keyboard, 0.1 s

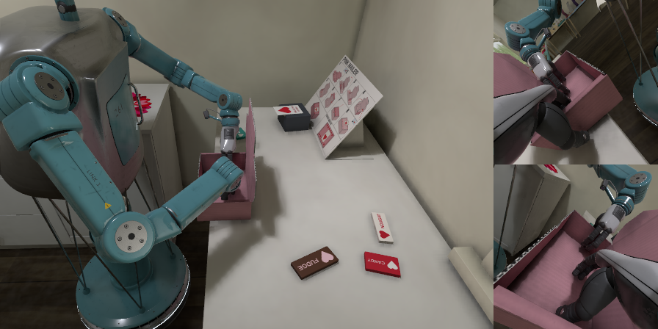R -46 679 691, 0 100 1, 10 -1 99, 64, tips 16 5 124, 21 84 125, 4 86 125. L -56 667 855, 0 100 0, -7 0 100, 29, tips 15 -25 124, 21 -69 125, 4 -69 125. Base. Camera 1446, 1 61 79, 100 -2 0

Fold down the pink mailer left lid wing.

R> x1 L> r11
